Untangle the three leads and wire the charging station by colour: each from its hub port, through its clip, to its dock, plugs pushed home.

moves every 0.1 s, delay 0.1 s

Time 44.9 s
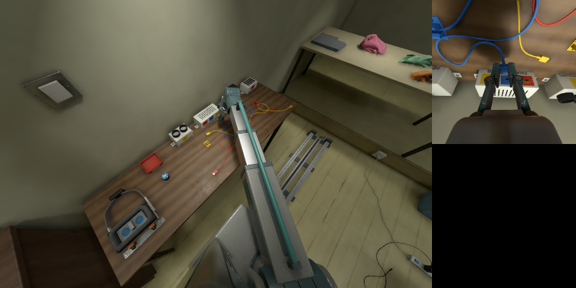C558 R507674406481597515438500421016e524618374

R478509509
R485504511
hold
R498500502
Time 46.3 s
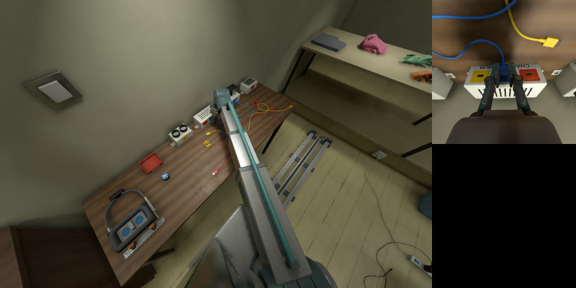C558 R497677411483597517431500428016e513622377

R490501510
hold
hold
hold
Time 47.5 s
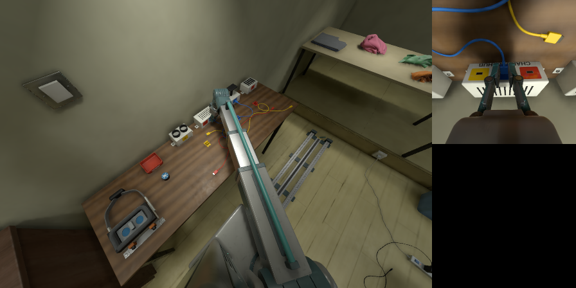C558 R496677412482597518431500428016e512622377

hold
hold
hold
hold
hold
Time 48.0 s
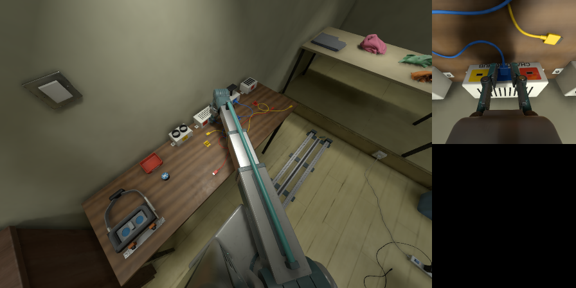C558 R496678411482597517431500428026e512622377

R501492499
R503478497
R502470492500493500500
R499470486501481500500
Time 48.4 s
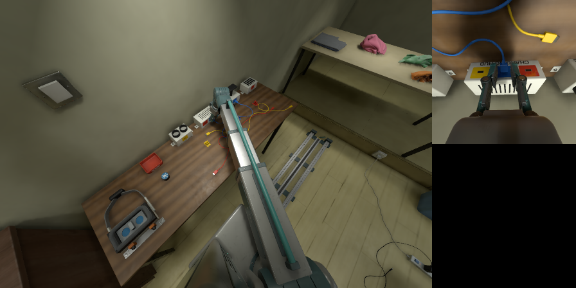C558 R497674411482597517431500428026e512620377

R495480481500468500500
R492489479500458500500
R491497478500452500500
R489500477500450500500
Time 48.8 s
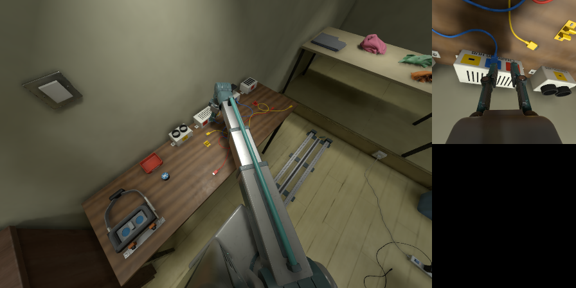C558 R495667405477597509462500407026e514613375

R489501476500449500500
R489501475500449500500
R490503477500450500500
R491505479500453500500
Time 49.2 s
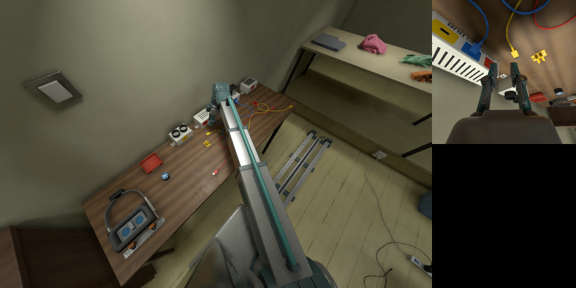C558 R491667396476597495521500402026e512613375

R493511484499463500500
R496519489499478500500
R498521494
R499515498
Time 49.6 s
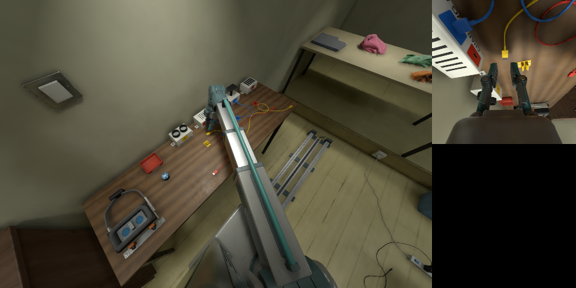C558 R489671391480597485558500418026e507616375

hold
hold
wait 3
R500510499500502500500
R500519498500503500500
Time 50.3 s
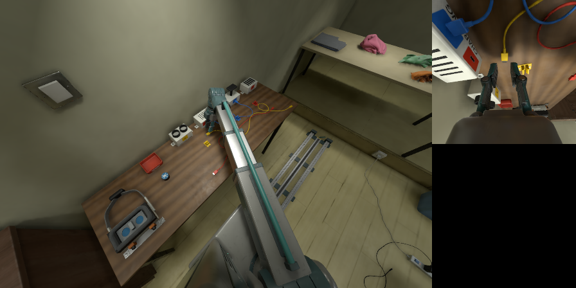C558 R489674391480597485558500419026e507619375

R500524497500504500500
R500521498
R500519499
R500517500
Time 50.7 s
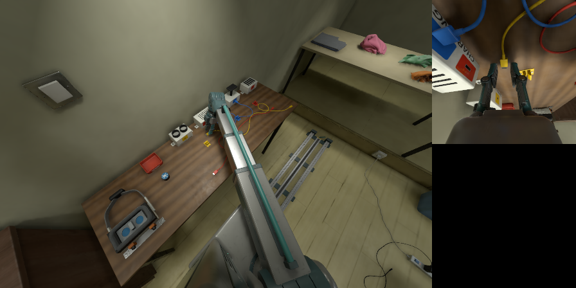C558 R489681390480597486555500417026e507625374

R500512500
hold
hold
R500500500500500500474
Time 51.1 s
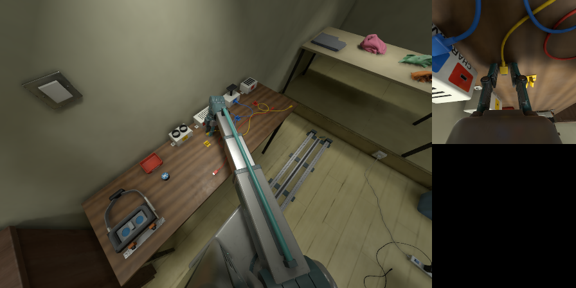C558 R489685390479597486555500417026e507629373

hold
hold
hold
hold
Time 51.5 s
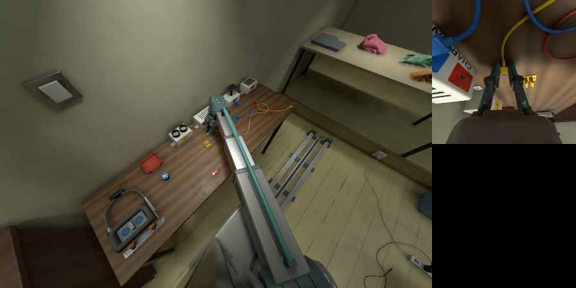C558 R489685390479597486555500417016e507629373

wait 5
R499500500
hold
hold
R500486499
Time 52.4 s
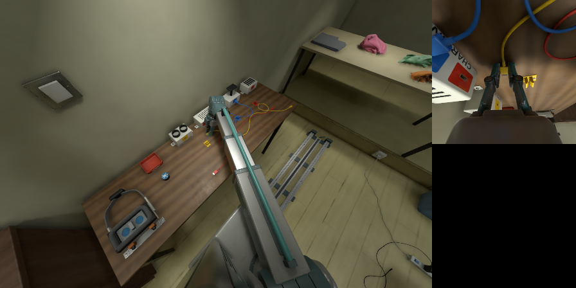C558 R489685390479597486555500417016e507629373

R499474494500501500500
R497470475500504500500
R495477453500509500500
R494486435500512500500
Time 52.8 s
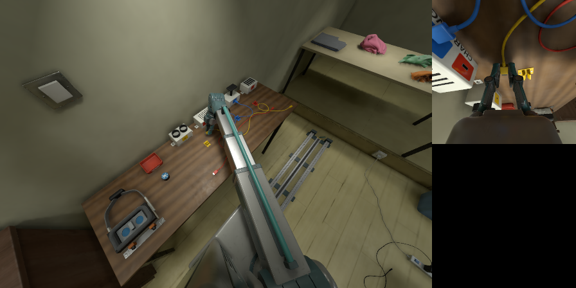C558 R488679387479597486554500416016e507623371

R493491427500513500500
R492494424500514500500
R494496427500515500500
R500497442500521501500
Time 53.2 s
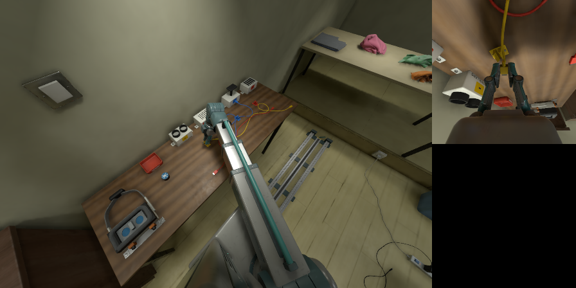C558 R487675364478597490541500409016e507619346

R508498465500527501500
R518500504499531501500
R525501539499531500500
R529502563499530500500
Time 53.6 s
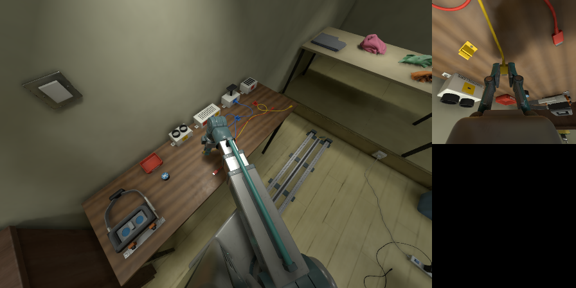C558 R489674350475597497513500401016e511619328

R529503571500529499500
R529503572501528499500
R530503571501528499500
R530503571501527500500
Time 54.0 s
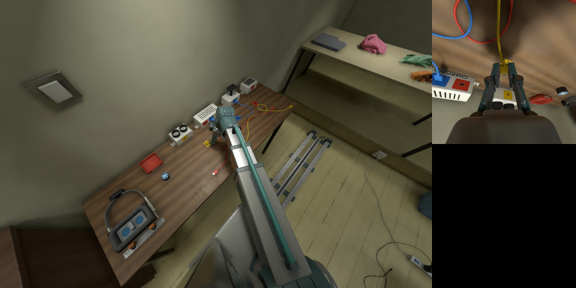C558 R498675372476597505478499402016e518619345

R530503571500527500500
R529503570500526500500
R527503566500525499500
R519503557501521499500
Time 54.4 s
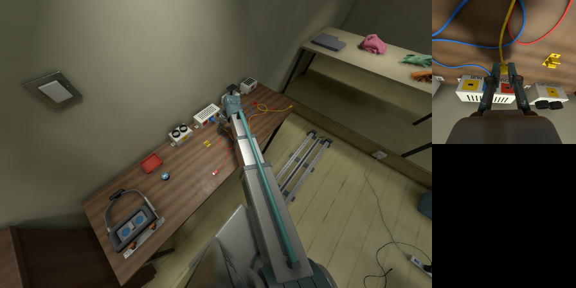C558 R508676397479597512448499414016e524620365

R509502546501516500500
R497502534501509500500
R489502525
R488502515
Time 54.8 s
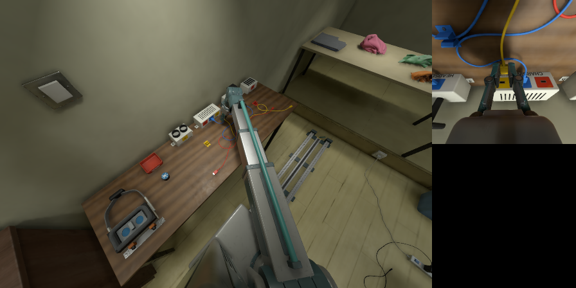C558 R512677414482597517431500427016e526621380

hold
hold
hold
hold
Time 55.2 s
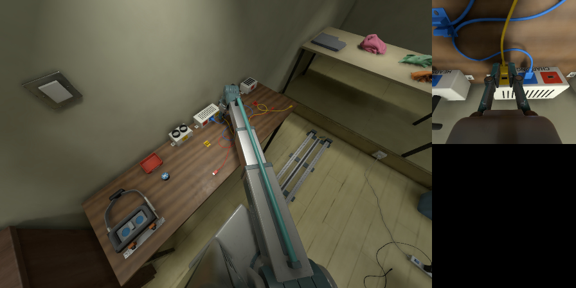C558 R509677418482597517431500428016e523622384

R497500502
R495500505
R493500507
R492500508
R492500508
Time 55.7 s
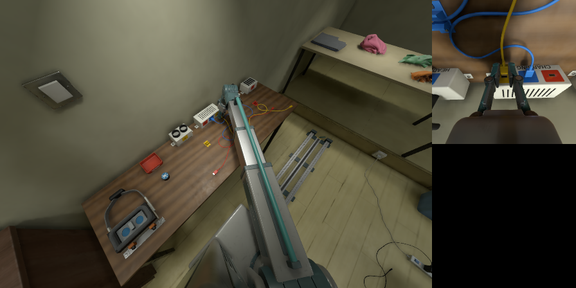C558 R507677420482597517431500428016e522622385

R492500508
R492500508
R491501509
R491501508
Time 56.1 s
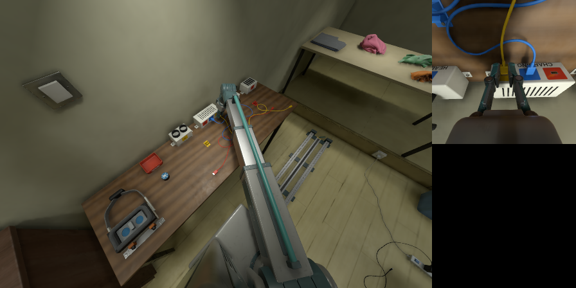C558 R506677421483597516431500428016e520622387

R492501508
hold
hold
R498501501
R501501498
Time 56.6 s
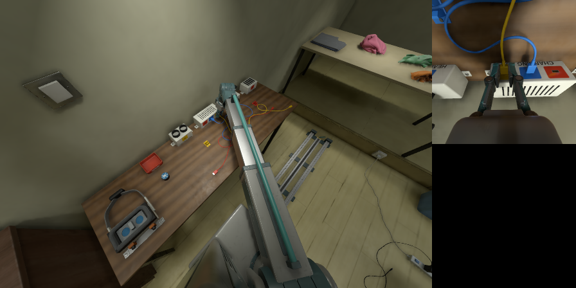C557 R505677422483597516431500428016e518622389

R502501498
hold
hold
R501501498499500500510
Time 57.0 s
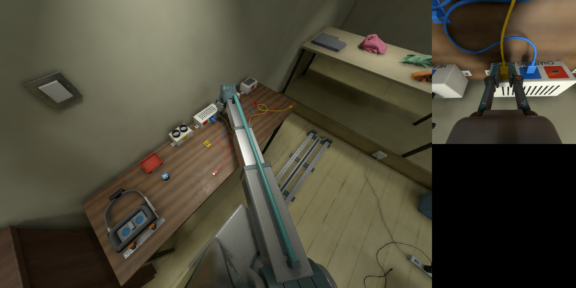C558 R505677422482597518431500428016e520622387

hold
hold
hold
R500500499
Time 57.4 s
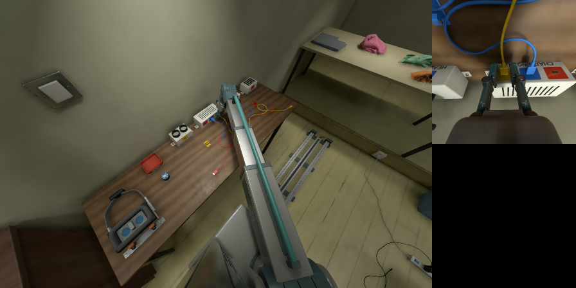C558 R506678421482597517431500428026e520622387

hold
R501492499
R503477497
R503468483500494500500
R501469461500484500500
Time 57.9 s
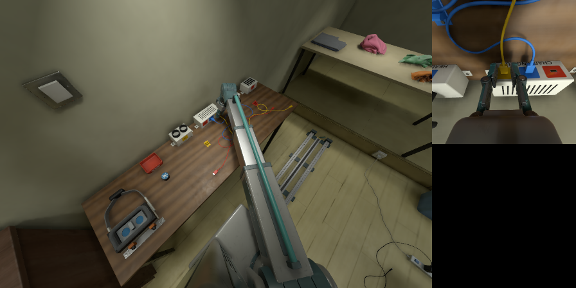C558 R506675421482597517431500428026e520620387

R498480440500473500500
R496490427500467500500
R495498421500463500500
R495500419500462500500
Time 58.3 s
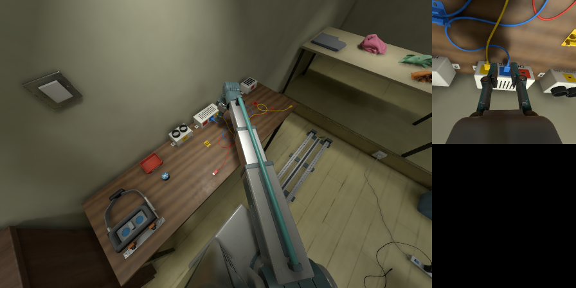C558 R506667404479597512451500413026e523613373

R495501419500462500500
R495501419500462500500
R495501420499462500500
R495501419499461500500
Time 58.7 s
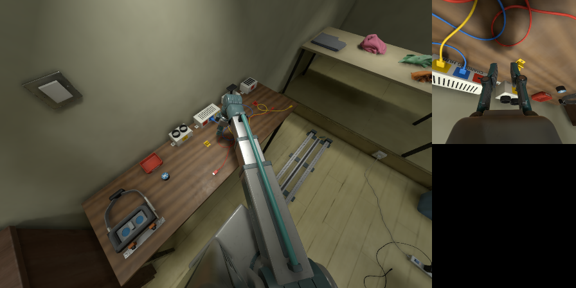C558 R505667376475597502494501400026e524613351

R495501419499461500500
R495501419500462500500
R495502421500462500500
R495503424499463500500
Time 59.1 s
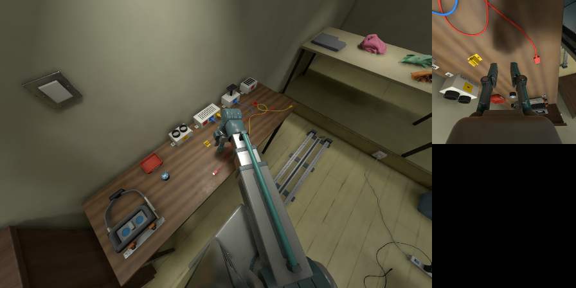C558 R503667348477597491539500408026e522613329

R497510439499470500500
R498519462499482500500
R499522483
hold
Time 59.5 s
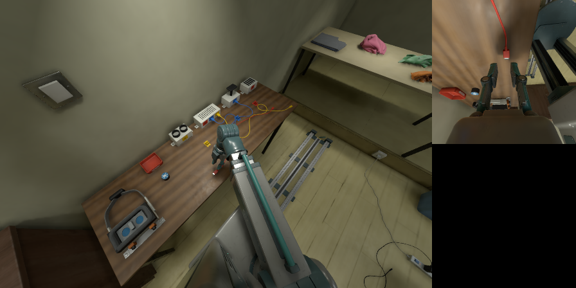C558 R502670326482597483569500428026e520616312

hold
R500501500
hold
hold
R500510500500499500500
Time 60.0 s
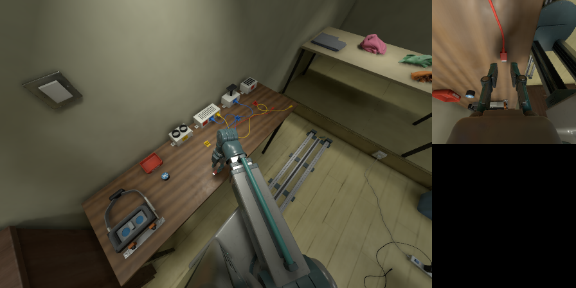C558 R502674325483597483571500429026e520619311

R499519499
R499524499
R499522500500499500500
R500519500
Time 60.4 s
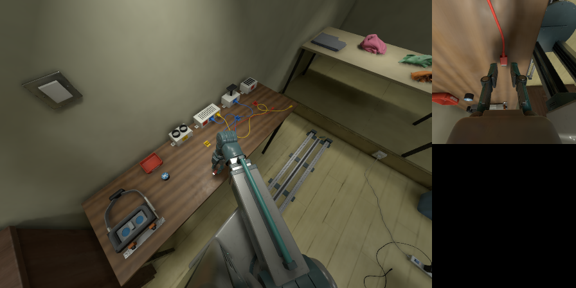C558 R502679325483597482571500430026e520623311

R500517500
R500512500
hold
hold
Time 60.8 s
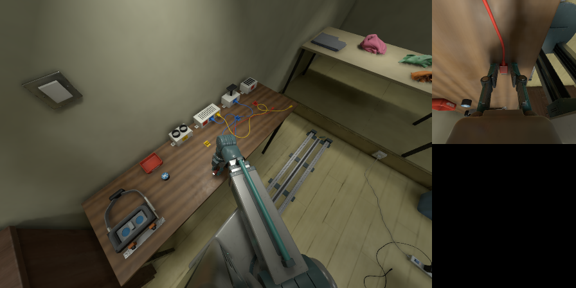C558 R502685325483597482572500430026e520628311

R500501500500500500490
R500501500500500500490
R500501500500500500490
hold
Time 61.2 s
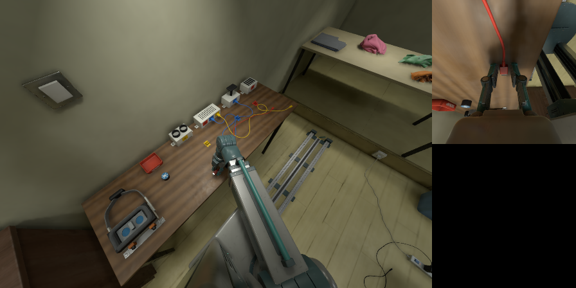C558 R502685325483597482572500430023e520628311

R500501500500500500481
hold
hold
hold
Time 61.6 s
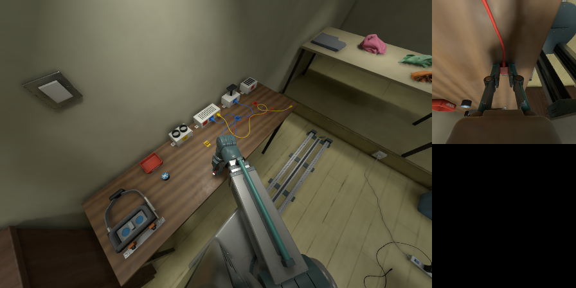C558 R502685325483597482572500430017e520628311

hold
hold
hold
hold
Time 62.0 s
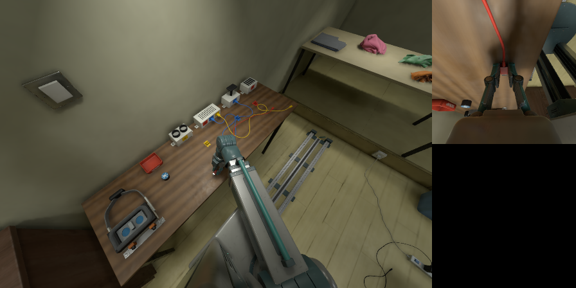C558 R502685325483597482572500430016e520628311

R501486501
R504472504
R516464518500499500500
R530466534500498500500
R542471548500497500500
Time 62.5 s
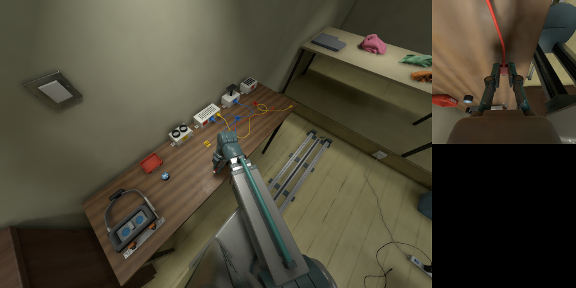C558 R504678327483597483572500430016e521622313

R548474554500496500500
R550476555500496500500
R550476556500496499500
R550476556500496499500
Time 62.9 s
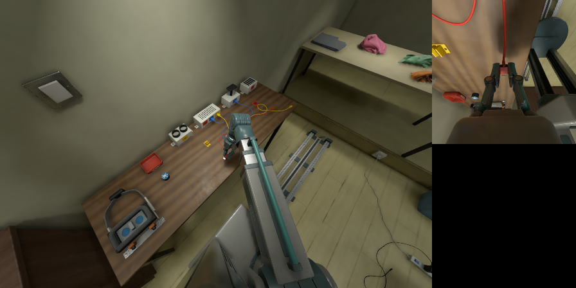C558 R518669344483597482575501433016e532614330

R550476556500496499500
R550477556500496500500
R550477556500496500500
R549477556500496500500
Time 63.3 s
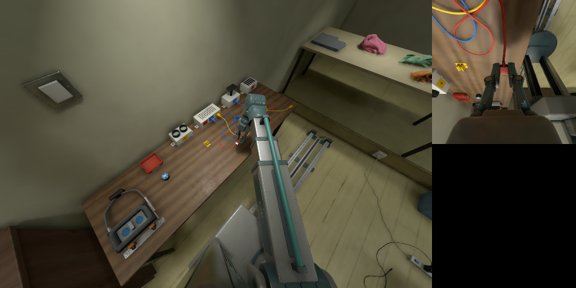C558 R535660363484597481578500437016e545607349

R549477556500496499500
R549476556500496499500
R550476556501496499500
R550477556500496500500
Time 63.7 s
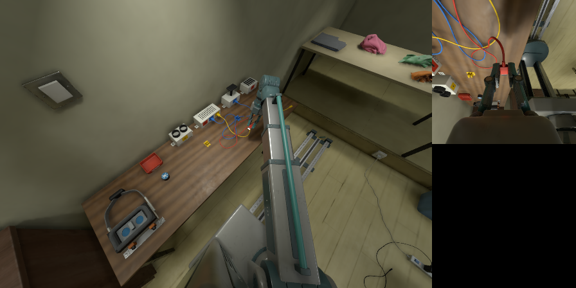C558 R552652383485597480581500441016e559600370

R549477556500496500500
R547478558500496500500
R540480556
R517491542501510500500
